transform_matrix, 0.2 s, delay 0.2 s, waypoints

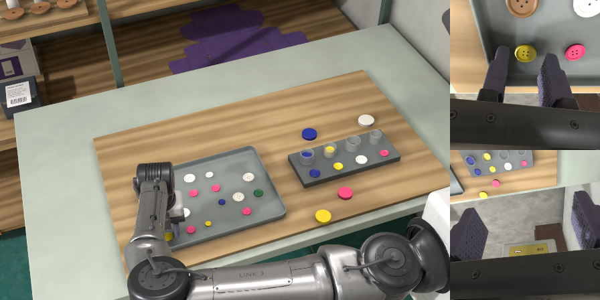R 581 -75 1285, 0 0 -100, 0 -100 0, 94. L 435 540 869, 0 0 -100, -19 -98 0, 34. Base. Camera -402 622 1949, 68 -19 -71, -32 -95 -5
right matrix: 1.000 0.000 0.000 0.581 0.000 -1.000 0.000 -0.075 0.000 0.000 -1.000 1.285; gripper: 0.094
left matrix: 0.982 -0.191 -0.002 0.435 -0.191 -0.982 -0.004 0.540 -0.001 0.004 -1.000 0.869; gripper: 0.034
base: 0.000 0.000 0.000

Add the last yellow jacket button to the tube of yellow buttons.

right matrix: 1.000 0.000 0.000 0.582 0.000 -1.000 0.000 -0.075 0.000 0.000 -1.000 1.285
left matrix: 0.982 -0.191 -0.002 0.436 -0.191 -0.982 -0.004 0.540 -0.001 0.005 -1.000 0.853
base: -0.001 0.000 0.000
